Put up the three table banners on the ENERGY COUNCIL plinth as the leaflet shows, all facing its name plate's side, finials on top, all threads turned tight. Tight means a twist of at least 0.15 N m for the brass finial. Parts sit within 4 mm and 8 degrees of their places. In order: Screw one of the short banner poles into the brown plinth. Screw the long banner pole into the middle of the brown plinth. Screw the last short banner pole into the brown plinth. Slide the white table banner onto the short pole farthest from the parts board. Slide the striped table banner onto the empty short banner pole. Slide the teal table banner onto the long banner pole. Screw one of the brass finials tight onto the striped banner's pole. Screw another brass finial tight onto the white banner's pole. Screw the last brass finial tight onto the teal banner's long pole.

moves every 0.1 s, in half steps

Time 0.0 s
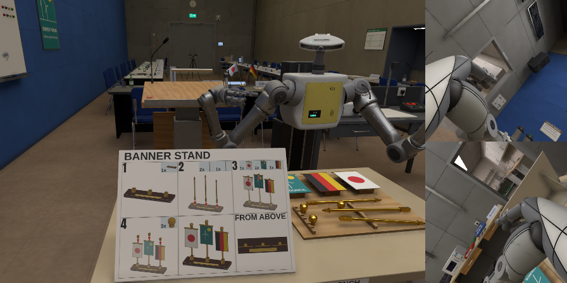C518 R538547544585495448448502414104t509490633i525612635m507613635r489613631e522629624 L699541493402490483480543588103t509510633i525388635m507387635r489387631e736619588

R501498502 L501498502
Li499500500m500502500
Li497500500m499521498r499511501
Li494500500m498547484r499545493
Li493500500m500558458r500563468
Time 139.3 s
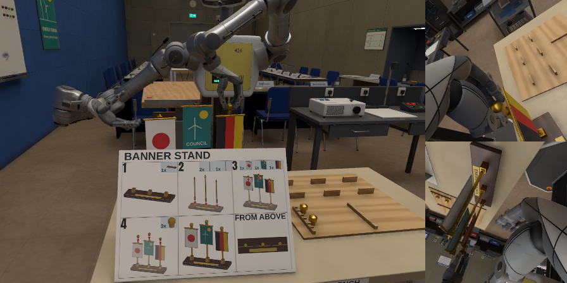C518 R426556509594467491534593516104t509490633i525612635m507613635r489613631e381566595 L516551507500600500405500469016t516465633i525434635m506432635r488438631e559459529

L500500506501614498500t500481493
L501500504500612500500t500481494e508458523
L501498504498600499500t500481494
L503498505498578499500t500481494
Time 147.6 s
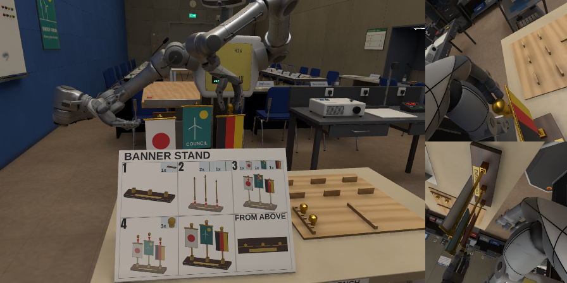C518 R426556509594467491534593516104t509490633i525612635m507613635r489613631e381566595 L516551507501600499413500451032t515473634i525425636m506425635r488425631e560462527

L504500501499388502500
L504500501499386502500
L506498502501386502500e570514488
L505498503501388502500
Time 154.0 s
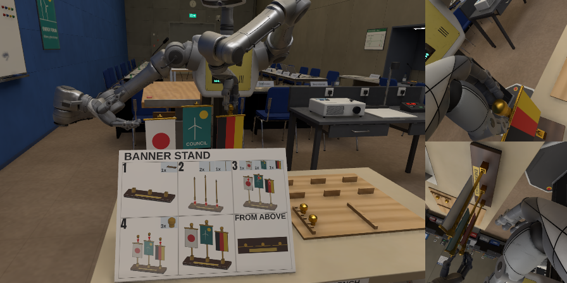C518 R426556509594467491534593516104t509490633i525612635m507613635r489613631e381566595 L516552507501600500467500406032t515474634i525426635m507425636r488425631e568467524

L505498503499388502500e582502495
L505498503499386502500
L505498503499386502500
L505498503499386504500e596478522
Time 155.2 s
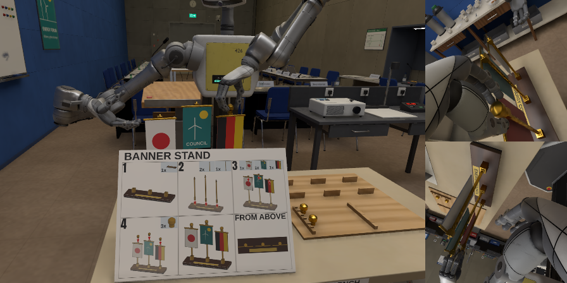C518 R425556510594466491535593516104t509490633i525612635m507613635r489613631e381566595 L517552507500600501587499549032t515474634i525426635m507425636r488425631e601444541

L503498505496450499500t501496500i500503500m500504500r500503500
Lt501494500i500504500m500506499r500505500
L503498503498500499500i500504500
Lt501496500i500504500m500505500r500505500
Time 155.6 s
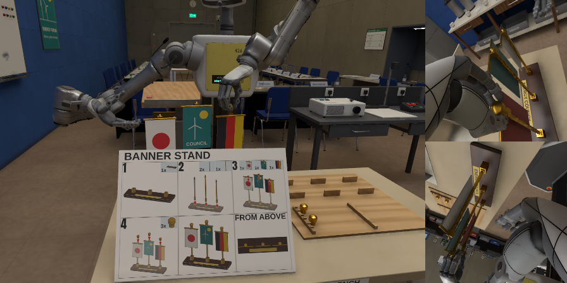C518 R426556509594467491534593516104t509490633i525612635m507613635r489613631e381566594 L517552507500600500580499560022t515468634i525430635m507431635r488429631e597440543

L503498503499516502500t501497500i500504500r500505500
L501498504500536500500t500495499m500501500r500505500
L501500502500564500500t501483494i499508497m500504497
L502500501500590500500t503472489i498513495m500508496
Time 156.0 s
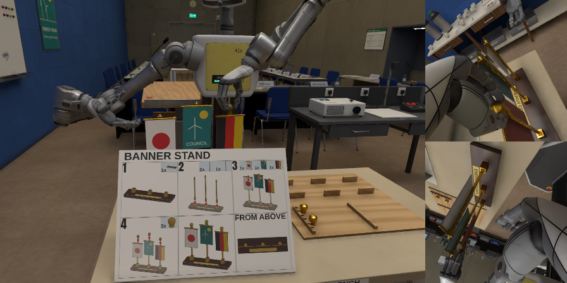C518 R426556510594467491534593516104t509490633i525612635m507613635r489613631e381566594 L517552508501600500595499531017t516465633i525433635m507431635r488435631e602445541

L504500499500606500500t503472489i498514495m500509496
L504498499502610501500t502473489i498515494m499510496
L502498501502612501500t502474489
L499498502502612501500t502475490i498514495
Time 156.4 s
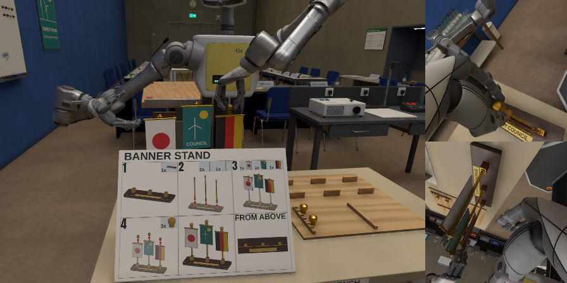C518 R426556509594467491534593516104t509490633i525612635m507613635r489613631e381566595 L517552507500600499588499452015t516464633i525434634m506431635r488435631e603457532

L499498504502612501500t502476490i498513495
L499498504501612498500t501477491
L499500502501612498500t501478492i498512496
L499498502501612498500t501479492i497511496e394526478
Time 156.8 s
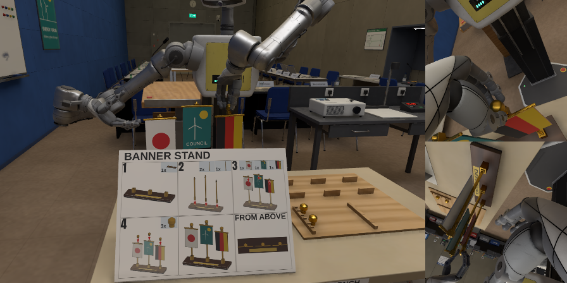C518 R426556509594467491534593516104t509490633i525612635m507613635r489613631e381566595 L517552507499600500526500403015t516464633i526434634m506431635r488435631e587466525

L499498504501612498500t501480492m501509496
L499500504499612498500t500480492i498511496
L499498504499612498500t500480493e407498506
L498498506499612498500t500478492
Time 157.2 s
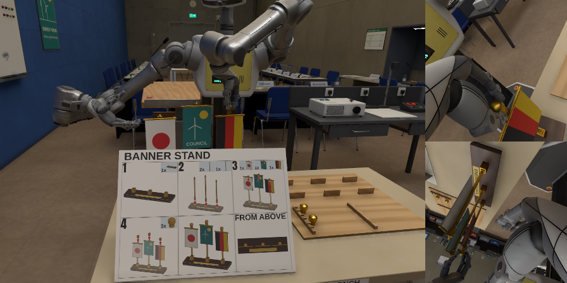C518 R426556509594467491534593516104t509490633i525612635m507613635r489613631e381566595 L516552507499600500448499415015t516464633i525434634m506431635r488435631e569467524

L500498506499612498500t501477491i498512496m500510496
L501498504499612498500t500477491
L501498504499612498500t500477491e460462524
L501498504499612498500t500477491
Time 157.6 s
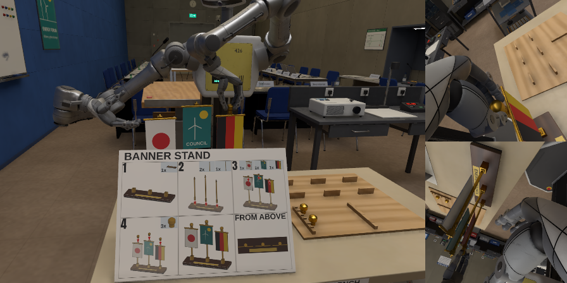C518 R426556509594467491534593516104t509490633i525612635m507613635r489613631e381566595 L516552507500600500402500479015t516464633i525434634m506431635r488435631e560461527

L500498506499614498500t500477491
L501498504500614500500t500478491
L503498505500600500500t500478492e520462518
L503498505500578500500t500478492
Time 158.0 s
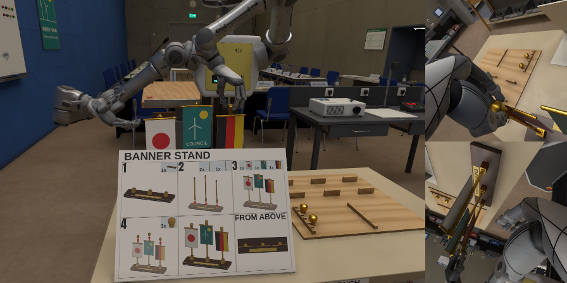C518 R426556509594467491534593516104t509490633i525612635m507613635r489613631e381566595 L516552507500600500414500551015t516464633i525434634m506431635r488435631e562453532

L501498504498550499500t500477492
L501498504498524499500t500478492
Lt499481493i498510496m500509496
L501498502t498486495i499508498m500508497
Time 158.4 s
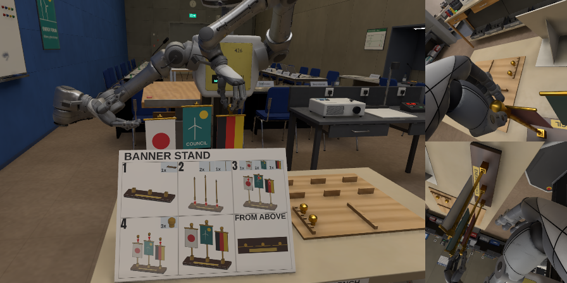C518 R425556509594467491535593516104t509490633i525612635m507613635r489613631e381566595 L516552507501600500424501565016t516464633i525433634m506431635r488435631e564450533

Lt499483494i499509497m500509497
Lt499491497i499505498m500505498
L501498502500504500500t500499500i499500500m500501500
L501498502t500501500i500499500m500499500r500499500
L503498503499506502500
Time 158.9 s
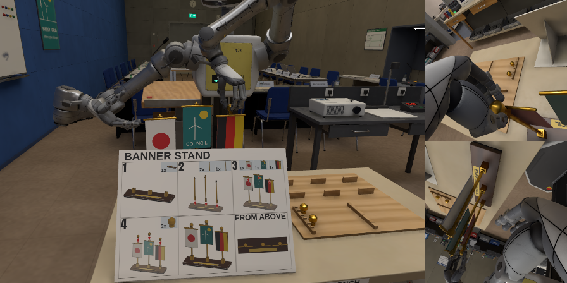C518 R426556509594467491534593516104t509490633i525612635m507613635r489613631e381566595 L516552507501600500425501566019t516466634i525432635m506429635r488435631e564450533

L501498502499492502500i500499500m500499500r500498500
L500498500500466500500t500501500i500499500r500498500
L501500498500434500500t499504500i500495500m500496500r500495500
L502500494500404500500t499507500i500495500m500495499r500492500
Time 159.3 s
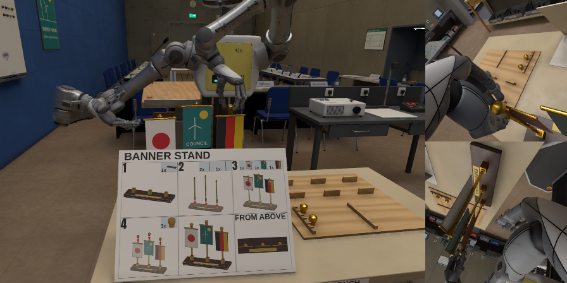C518 R426556509594467491534593516104t509490633i525612635m507613635r489613631e381566595 L516552507500600500408500538025t515469634i525429635m506427635r488431631e562453532

L504500493500386500500i500495501m500497500e471550478
L505500495500380500500i500498501e485550477
L511500499500382500500m500501500
L512500503499382502500t500500501
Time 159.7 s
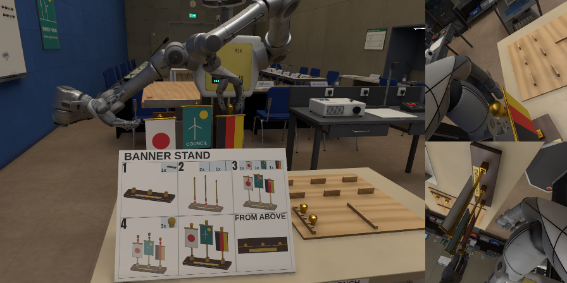C518 R426556509594467491534593516104t509490633i525612635m507613635r489613631e381566595 L517552505501600499411500454032t515473633i525426636m506425635r488425631e560462527

L511498505499380502500e542538476
L511498507502380501500e555528482
L508500508501380502500
L506500510499380502500
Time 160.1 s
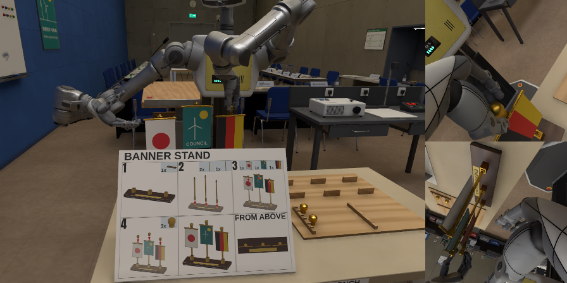C518 R426556509594467491534593516104t509490633i525612635m507613635r489613631e381566595 L518552507501600499479500402031t515473634i525426636m506425635r488425631e572467523

L506498510499394502500
L506498508501416502500e567494506
L504498507501446502500e544494506
L501498504499476502500
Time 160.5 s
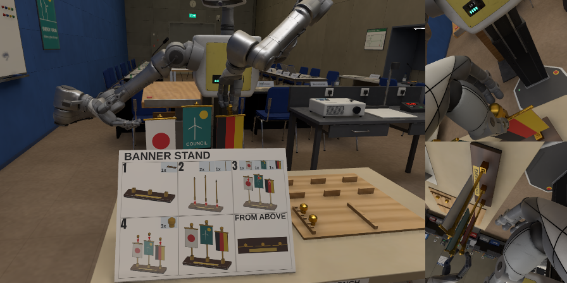C518 R426556509594467491534593516104t509490633i525612635m507613635r489613631e381566595 L519552508501600500531500405031t515473634i525426636m506425635r488425631e586466524

hold
hold
L503498503
hold
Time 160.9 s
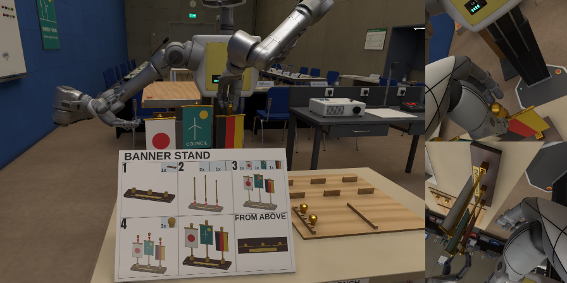C518 R426556509594467491534593516104t509490633i525612635m507613635r489613631e381566595 L518552507501600500532500405031t515473634i525426636m506425635r488425631e587466525

hold
hold
L503498503500502500500t500498500i500503500m500501501r500501500
L504496501500504500500t501494500i500506500m500504500r500505500
L504496501500504500500i500506500m500505500
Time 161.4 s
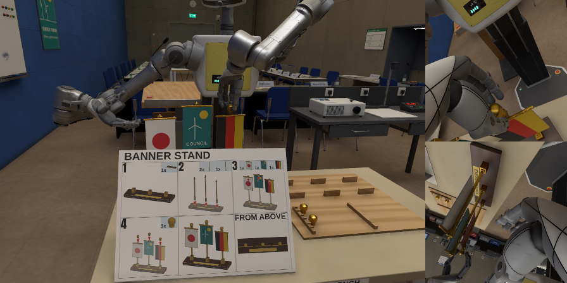C518 R426556509594467491534593516104t509490633i525612635m507613635r489613631e381566595 L519552507501600500530500405027t515471634i525429636m506427636r488427631e587466525

L503498503500504500500t501495500i500506500m500505500r500505500
L503498505500504500500t501495500i500506500m500505500r500505500
L503498505500504500500t500500499i500506500m500501500r500505500
L503498503500504500500t500501500i500506500r500505500
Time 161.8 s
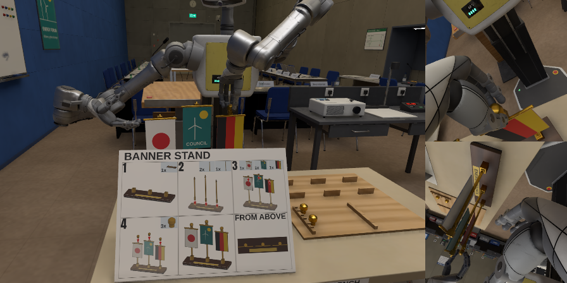C518 R426556509594467491534593516104t509490633i525612635m507613635r489613631e381566595 L519551508501600500528500404017t516467635i525436636m506430636r488434631e586466524

L503498503500504500500i500506500r500505500
L503498503500504500500i500507500r500505500
L503500503500504500500t501492498i499504498m500503499r500505500
L503500503500504500500t502479493i497510495m500506498
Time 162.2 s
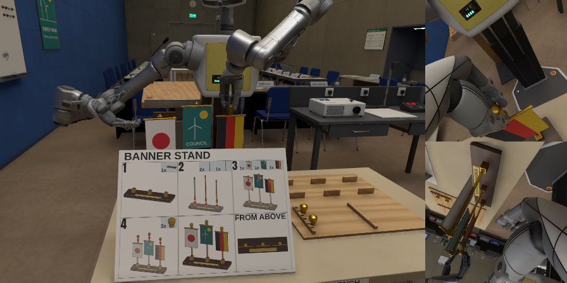C518 R426556509594467491534593516104t509490633i525612635m507613635r489613631e381566595 L519551508501600500525500403014t516467634i525444636m506431635r488440631e586466524

L503498503500504500500t502478492i498509494m500507497
L503498503t501485495i499505497m500508497
Lt500485495m500511496r500502499
Lt501482493i499505498m500512495
Lt500482493
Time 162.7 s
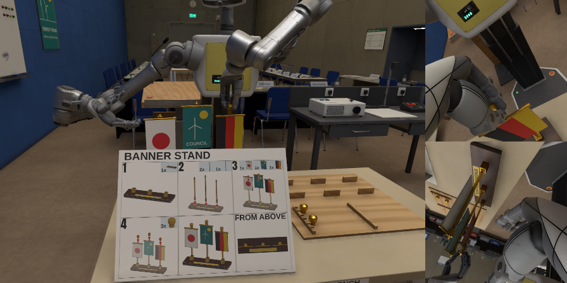C518 R426556509594467491534593516104t509490633i525612635m507613635r489613631e381566595 L519552508501600500523500403005t517461633i524449632m506430636r488441631e586466524

L503498503498504501500t500481493i499507497m500514495r500503499
L502498501499518502500t500481493
L501498498500534500500t501479492i498507497
L499498496500556500500t501477491i498508497m499515494
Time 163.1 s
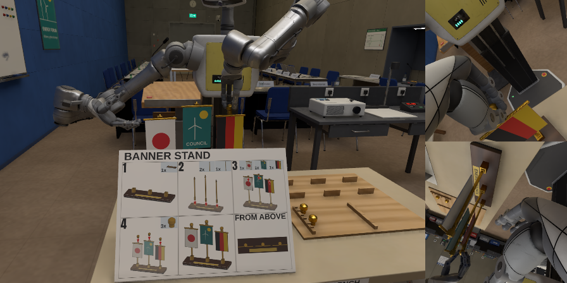C518 R426556509594467491534593516104t509490633i525612635m507613635r489613631e381566595 L520552507500600500506500400003t517460633i524450632m507430636r488443631e583467524

L499498496498572499500t501474489i497510496m499516494r501502500
L497498495498580499500t502472487i497512494m499518493e428502499
L497498497499582498500t501472487
L497498497499582498500t501471486i499515492m499519492r501502500
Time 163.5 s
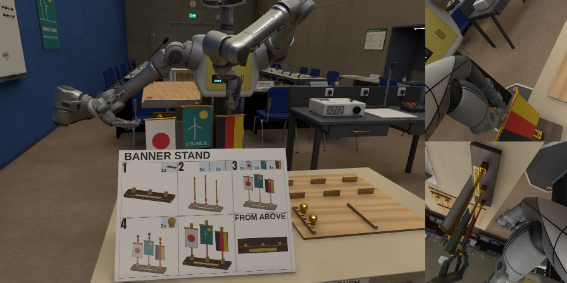C518 R426556509594467491534593516104t509490633i525612635m507613635r489613631e381566595 L519551505500600500451500413003t517459633i522450633m507430636r488444631e571467523

L497498497499582498500t501471487
L494498498498582499500t501471487
L494498500498580499500t501472487m500520492e457480515
L493498502499568498500t500473487m500520491
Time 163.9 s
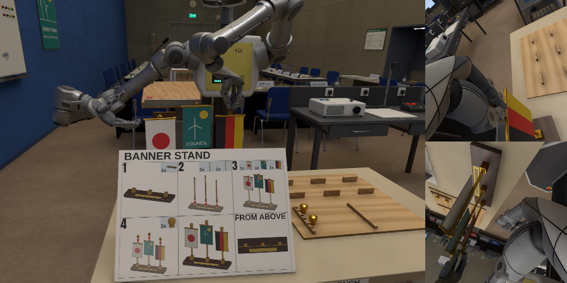C518 R426556509594467491534593516104t509490633i525612635m507613635r489613631e381566595 L518551504500600500412500453001t517458632i524449633m505430636r488446631e562465525

L495498503499550498500t500473487
L499498504498528499500t500474488m501521491
Lt500474488
Lt499474488m501522490
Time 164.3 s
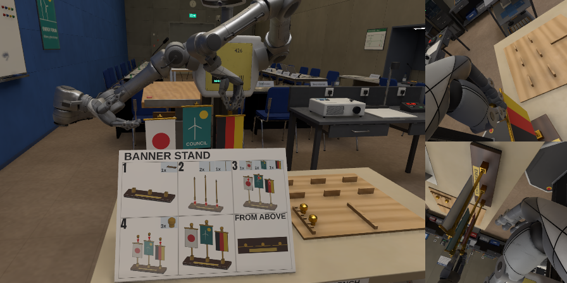C518 R426556509594467491534593516104t509490633i525612635m507613635r489613631e381566595 L517551504500600500405500468002t517457632i524449633m507430636r488447631e560462527

Lt499474488
Lt499474488
Lt499474488
L499498502500510500500t498474488
L499498502500524500500t498474488
L498498501500542500500t498475488
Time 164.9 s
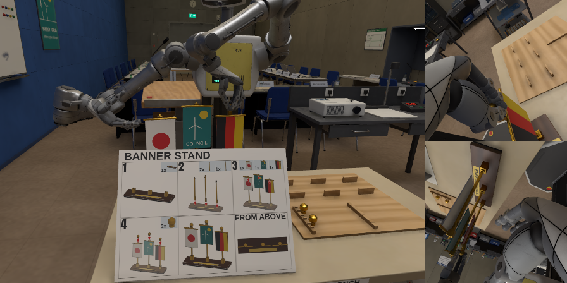C518 R426556509594467491534593516104t509490633i525612635m507613635r489613631e381566595 L517552504501600500403501475001t518457632i524449634m506429636r488447630e559462527

L495498503499560502500t498476489
L493498504499570502500t497477489m500523489r501497501e493470517
L495496505498574499500t503472486m500517494
L494496507498568499500t503473486i496518491
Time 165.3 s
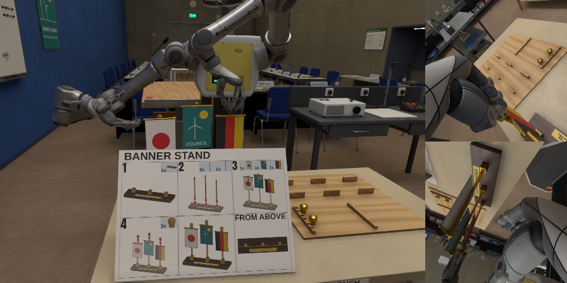C518 R426556509594467491534593516104t509490633i525612635m507613635r489613631e381566595 L515552504501600500402501520000t518453631i524446635m508429636r488450629e559456530

L497496505500554500500t503474487m498518494
L499496504499534502500t502476487i495521490r501496502
L501496502499516502500t502476487i494522490m499521493
Lt502477487m499521492
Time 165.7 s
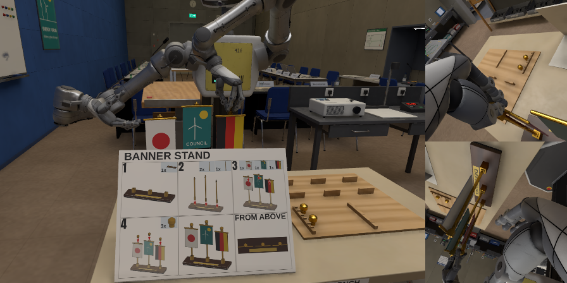C518 R426556509594467491534593516104t509490633i525612635m507613635r489613631e381566595 L514552505501600500410500544000t519450630i526444636m507427638r488452629e560454531

Lt502477487
Lt502476487i493523489r501495503
L503496503500506500500t502476487
L503496503500510500500t502476487m498522492
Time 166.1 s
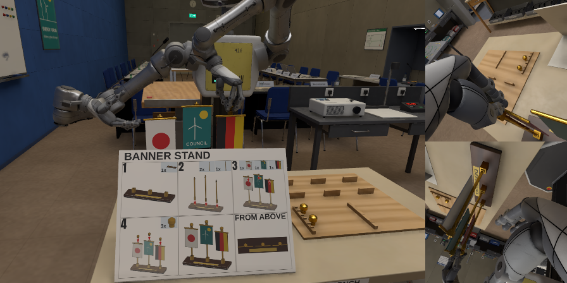C518 R426556509594467491534593516104t509490633i525612635m507613635r489613631e381566595 L514552504501600500411501546000t519450631i526445636m508427638r488452629e560454531

L501496504499518502500t502476487r501496502
L501496504499524502500t502476487
L501496504499526502500t502476486m499523491
L501496504500522500500t502477487
